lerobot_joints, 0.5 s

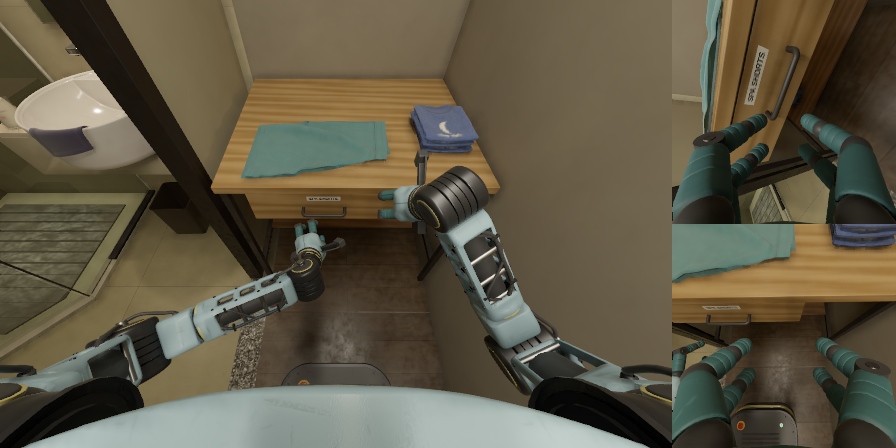R joints 17 19 -27 135 7 -108 124, 464 -148 278, 60 0 -80, 0 -100 0, 65, tips 19 -41 131, 19 41 131, -19 41 131, -19 -41 131. L joints 21 26 -67 104 -27 -70 97, 500 68 106, 85 3 -53, -49 -33 -80, 34, tips 19 25 131, 19 -25 131, -19 -25 131, -19 25 131. Torso joints 647. Base. Head 0 55. Camera 125 0 693, 57 0 -82, 0 -100 0
{"right_j1.pos": 17.4, "right_j2.pos": 18.8, "right_j3.pos": -27.0, "right_j4.pos": 134.9, "right_j5.pos": 7.0, "right_j6.pos": -108.4, "right_j7.pos": 124.5, "right_grip.pos": 59, "right_thumb_x.pos": 18.6, "right_thumb_y.pos": -40.8, "right_thumb_z.pos": 131.3, "right_index_x.pos": 18.6, "right_index_y.pos": 40.8, "right_index_z.pos": 131.0, "right_middle_x.pos": -18.6, "right_middle_y.pos": 41.1, "right_middle_z.pos": 131.1, "right_ring_x.pos": -18.6, "right_ring_y.pos": -40.9, "right_ring_z.pos": 131.2, "left_j1.pos": 20.9, "left_j2.pos": 25.6, "left_j3.pos": -66.7, "left_j4.pos": 103.9, "left_j5.pos": -27.0, "left_j6.pos": -70.4, "left_j7.pos": 96.9, "left_grip.pos": 30, "left_thumb_x.pos": 18.8, "left_thumb_y.pos": 25.0, "left_thumb_z.pos": 131.1, "left_index_x.pos": 18.6, "left_index_y.pos": -25.0, "left_index_z.pos": 130.9, "left_middle_x.pos": -18.6, "left_middle_y.pos": -25.0, "left_middle_z.pos": 131.0, "left_ring_x.pos": -18.6, "left_ring_y.pos": 24.6, "left_ring_z.pos": 131.2, "t1.pos": 647.2, "forward.pos": 0.0, "left.pos": 0.0, "turn_left.pos": 0.0, "pan.pos": 0.0, "tilt.pos": 55.0}

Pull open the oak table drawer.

{"right_j1.pos": 22.6, "right_j2.pos": 16.4, "right_j3.pos": -25.5, "right_j4.pos": 133.7, "right_j5.pos": 9.3, "right_j6.pos": -114.0, "right_j7.pos": 123.0, "right_grip.pos": 59, "right_thumb_x.pos": 18.6, "right_thumb_y.pos": -41.0, "right_thumb_z.pos": 131.3, "right_index_x.pos": 18.6, "right_index_y.pos": 41.5, "right_index_z.pos": 131.4, "right_middle_x.pos": -18.6, "right_middle_y.pos": 41.0, "right_middle_z.pos": 131.5, "right_ring_x.pos": -18.6, "right_ring_y.pos": -41.3, "right_ring_z.pos": 131.2, "left_j1.pos": 25.9, "left_j2.pos": 22.9, "left_j3.pos": -70.6, "left_j4.pos": 96.8, "left_j5.pos": -26.9, "left_j6.pos": -66.9, "left_j7.pos": 87.1, "left_grip.pos": 30, "left_thumb_x.pos": 18.8, "left_thumb_y.pos": 25.2, "left_thumb_z.pos": 131.2, "left_index_x.pos": 18.6, "left_index_y.pos": -25.4, "left_index_z.pos": 131.0, "left_middle_x.pos": -18.6, "left_middle_y.pos": -25.4, "left_middle_z.pos": 131.0, "left_ring_x.pos": -18.6, "left_ring_y.pos": 24.9, "left_ring_z.pos": 131.3, "t1.pos": 647.1, "forward.pos": 0.1, "left.pos": 0.0, "turn_left.pos": 0.0, "pan.pos": 0.0, "tilt.pos": 55.0}
